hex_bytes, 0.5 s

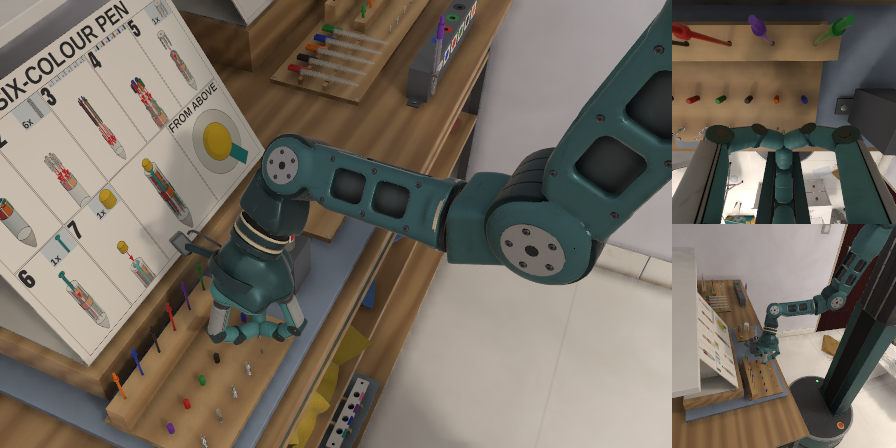R -93 706 487, 0 100 0, 81 0 59, 1, tips 0 -9 135, 7 4 135, -7 4 136. Base. Camera 760, 0 73 69, 100 0 0

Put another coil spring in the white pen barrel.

87CA7866A89F798B87FFF800800800800800800800800800800800800
